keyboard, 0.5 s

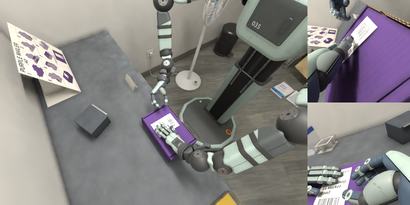R 42 611 343, 35 36 -86, -93 13 -33, 18, tips 13 24 104, 17 55 105, 4 54 105, -11 55 102. L 81 688 193, -16 97 17, 63 24 -74, 25, tips 47 -87 63, 22 -120 82, 3 -129 85, -15 -121 82. Base. Camera 1510, 0 86 50, 100 0 0

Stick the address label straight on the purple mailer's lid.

R> d2 f19 s4 x1 L> r3 w1 x15
